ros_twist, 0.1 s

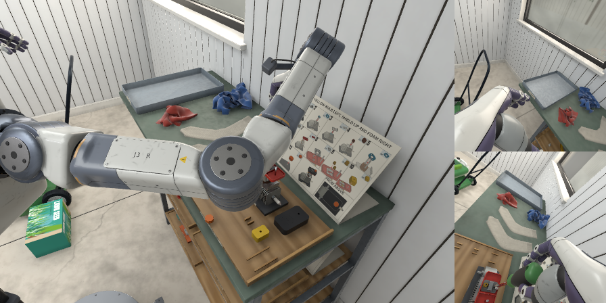R 443 -619 355, -1 0 -100, 87 49 -1, 27, tips 14 25 124, 23 68 125, 6 67 125, -10 40 64, -21 39 58. L 516 272 438, 25 -72 -64, -91 -41 10, 96, tips 15 12 123, 21 -106 124, 4 -106 125, -13 -107 122, -28 -104 102. Camera -219 -630 739, 75 18 -63, 23 -97 0

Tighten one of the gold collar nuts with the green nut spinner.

right_twist: {linear: {x: -0.001, y: -0.006, z: -0.001}, angular: {x: 0.00, y: -0.02, z: -2.04}}
right_gripper: {position: 0.012}
right_thumb: {thumb_x: 0.000, thumb_y: 0.000, thumb_z: 0.000}
right_index: {index_x: 0.001, index_y: -0.009, index_z: -0.008}
right_middle: {middle_x: 0.008, middle_y: -0.019, middle_z: -0.004}
right_ring: {ring_x: 0.000, ring_y: 0.000, ring_z: -0.017}
right_little: {little_x: 0.008, little_y: 0.001, little_z: -0.013}
left_twist: {linear: {x: 0.000, y: -0.001, z: 0.000}, angular: {x: 0.00, y: 0.00, z: 0.00}}
left_gripper: {position: 0.096}
left_thumb: {thumb_x: 0.000, thumb_y: 0.000, thumb_z: 0.000}
left_index: {index_x: 0.000, index_y: 0.000, index_z: 0.000}
left_middle: {middle_x: 0.000, middle_y: 0.000, middle_z: 0.000}
left_ring: {ring_x: 0.000, ring_y: 0.000, ring_z: 0.000}
left_little: {little_x: 0.000, little_y: 0.000, little_z: 0.000}
